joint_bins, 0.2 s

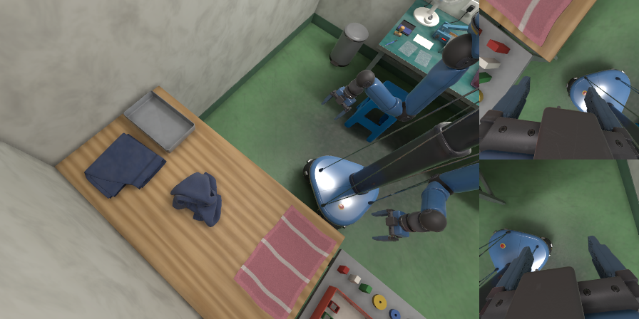R joints 24 -16 138 11 -107 -45, 353 -296 183, 31 5 -95, 41 -91 8, 94. L joints 25 -15 138 11 -108 -46, 355 302 183, 30 -6 -95, -41 -91 -8, 94. Torso joints 750. Base. Camera 1034 257 1178, -14 -34 -93, -98 20 8

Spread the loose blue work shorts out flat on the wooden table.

127 128 128 128 128 128 255 128 128 128 128 128 128 255 128 151 105 135
